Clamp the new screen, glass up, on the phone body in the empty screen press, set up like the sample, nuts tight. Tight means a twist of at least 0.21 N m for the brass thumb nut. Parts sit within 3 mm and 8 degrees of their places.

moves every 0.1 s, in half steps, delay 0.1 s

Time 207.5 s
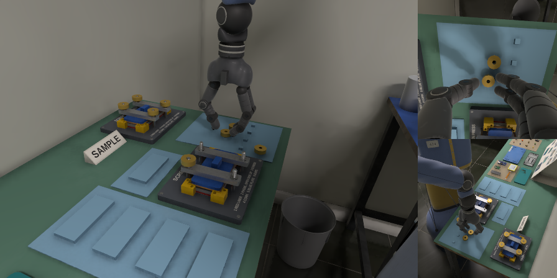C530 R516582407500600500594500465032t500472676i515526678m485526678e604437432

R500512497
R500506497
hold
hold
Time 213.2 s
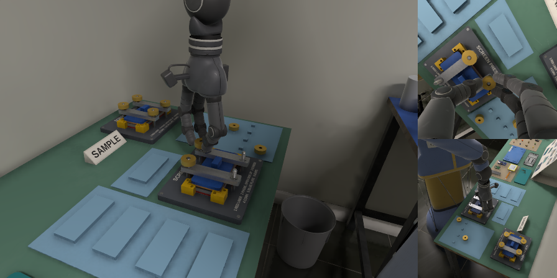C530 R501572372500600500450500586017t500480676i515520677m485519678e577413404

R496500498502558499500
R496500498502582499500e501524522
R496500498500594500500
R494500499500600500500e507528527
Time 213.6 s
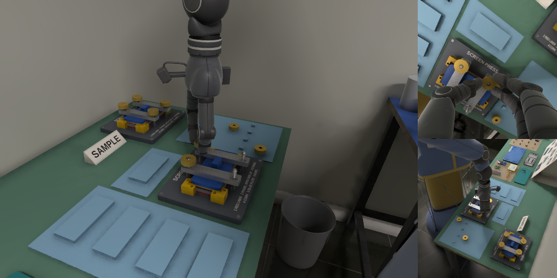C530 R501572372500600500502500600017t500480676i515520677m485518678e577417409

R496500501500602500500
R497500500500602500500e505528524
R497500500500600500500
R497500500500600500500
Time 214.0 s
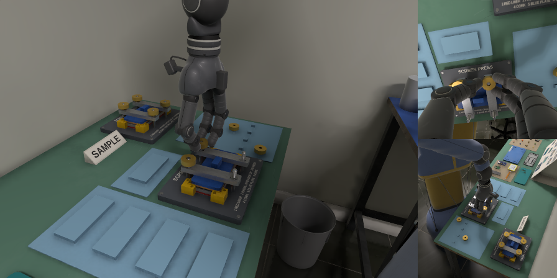C530 R500572372500600500569500573017t500480676i515520677m485518678e579422413

R497500500500602500500e503530522
R498500501500602500500
R498500501502600499500
R498500501500600497500e501530519
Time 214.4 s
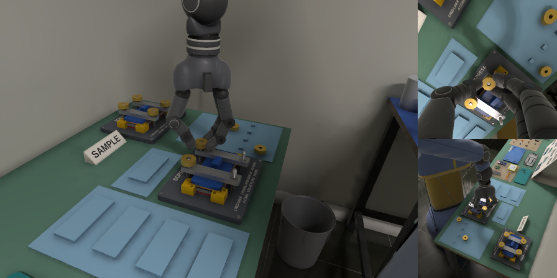C530 R500572372500600500600500507017t500480676i515520677m485518678e580428418

R498500501499600498500
R500500500500600500500e507528520
R500500500500600500500
R500500500502602499500e504526517
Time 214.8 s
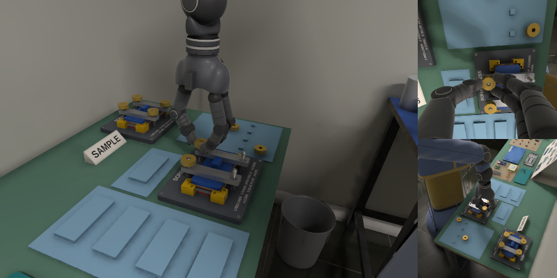C530 R500572373500600500584500445017t500480676i515520677m485518678e581432421

R502500499502602499500
R502500499502600499500e504526517
R502500499500600500500
R500500497500600500500e504526517
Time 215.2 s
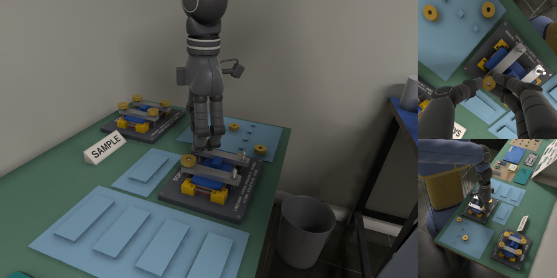C530 R500573373500600500515500401017t500480676i515520677m485518678e583439425

R500500497500598500500
R500500497502596499500
R502500496500596497500e501524512
R499500496499596498500
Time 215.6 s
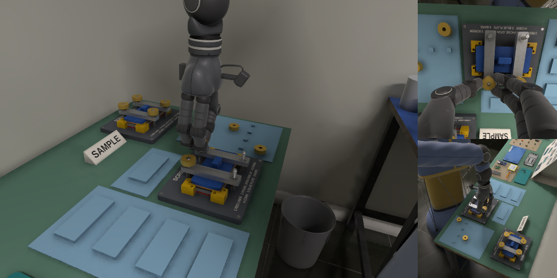C530 R501573373500600500446500416017t500480676i515520677m485518678e583444428

R499500496500596500500e504524512
R499500496500596500500
R498500494500596500500e499526508
R498500494502596499500
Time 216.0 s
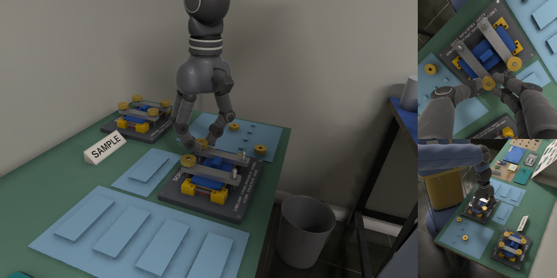C530 R501573373500600500404500471017t500479676i515520677m485518678e584448430

R498500494502594499500e499522508
R498500494500586500500
R498500497500570500500
R498500497500540500500e501510504
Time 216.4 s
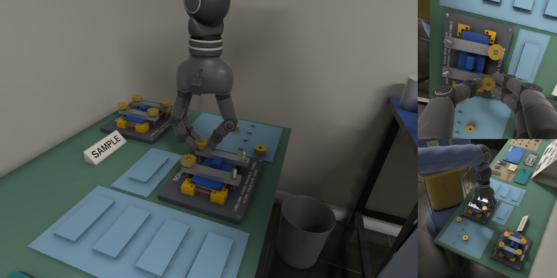C530 R501573372500600500405500533017t500479676i515519677m485518678e584453432

R498500497500514500500
R498500497500502500500
hold
Rt500508497i500495498m500494498
R498498497500496500500t500503499i500498499m500498499
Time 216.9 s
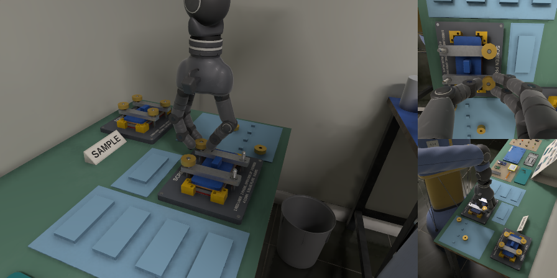C530 R501573372500600500408500539017t500479676i515519677m485518678e584452432

R498498497500492500500t500499500i500501500m500501500
R498498497500490500500t500498500i500502500m500502500
R498498497500484500500t500497500i500504500m500504500
R499498498500464500500
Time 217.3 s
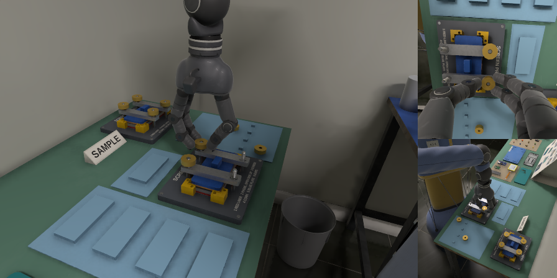C530 R501573372500600500406500534021t500477677i515521677m485520678e584452432

R500498500500440500500t500498500i500502500m500503500e502488496
R500498500500420500500
R499498498501408502500e501478492
R499498498501404502500m500501500
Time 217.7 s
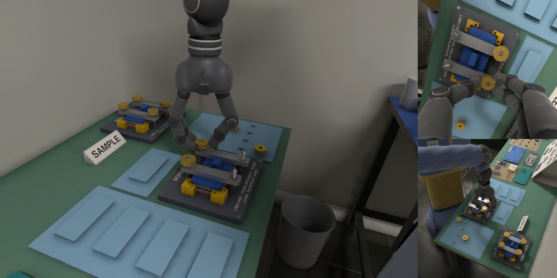C530 R501573373500600500401500487026t500474677i515523677m485523678e584448430

R499496498500404500500i500501500m500501500
R500498500500404500500i500501501m500502500e499482491
R497498500500402500500
R498498497500402500500
